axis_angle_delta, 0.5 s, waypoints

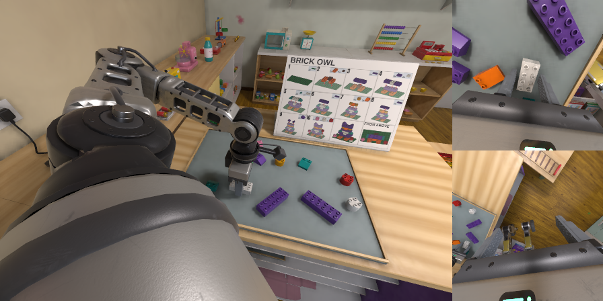R 496 -220 339, 0 0 -100, 0 -100 0, 110. L 275 321 28, 0 0 -100, -74 -67 0, 44. Base. Head 60 43. Camera 81 72 455, 36 63 -68, 87 -50 0

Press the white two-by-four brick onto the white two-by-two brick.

right position: 0.0 0.0 0.0
left position: 0.0 0.0 0.8; gripper: 2.1
base: 0.0 0.0 0.0
